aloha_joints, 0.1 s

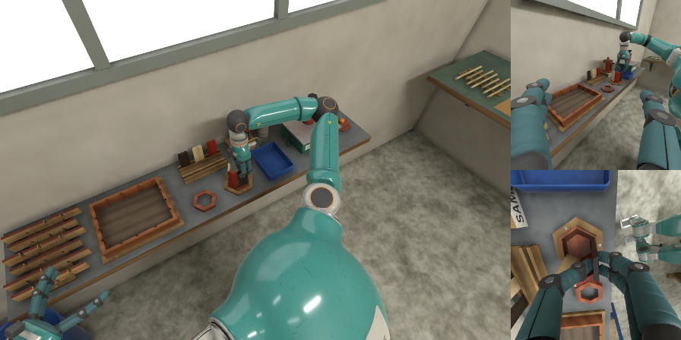R joints 126 91 -76 122 -66 93 79, 417 -249 110, -6 3 -100, -94 32 7, 1, tips 0 -10 144, 12 8 146, -12 8 147. L joints 34 57 50 109 -48 84 -129, 420 333 250, 34 -94 -7, -94 -34 -4, 126, tips 0 75 145, 12 -74 147, -12 -74 147. Torso joints 327. Base. Camera -31 224 937, 39 -48 -78, -78 -63 0
[0.591, 0.995, 0.871, 1.901, -0.844, 1.471, -2.244, 1.00, 0.000, 0.075, 0.145, 0.012, -0.074, 0.147, -0.012, -0.074, 0.147, 2.192, 1.592, -1.326, 2.132, -1.161, 1.619, 1.379, 0.01, 0.000, -0.010, 0.144, 0.012, 0.008, 0.146, -0.012, 0.008, 0.147, 0.327, 0.000, 0.000, 0.000]

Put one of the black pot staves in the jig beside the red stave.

[0.591, 0.995, 0.871, 1.901, -0.844, 1.471, -2.243, 1.00, 0.000, 0.075, 0.145, 0.012, -0.074, 0.147, -0.012, -0.074, 0.147, 2.181, 1.593, -1.329, 2.129, -1.164, 1.609, 1.370, 0.00, 0.000, 0.019, 0.126, 0.012, -0.016, 0.133, -0.012, -0.018, 0.132, 0.327, 0.000, 0.000, 0.000]
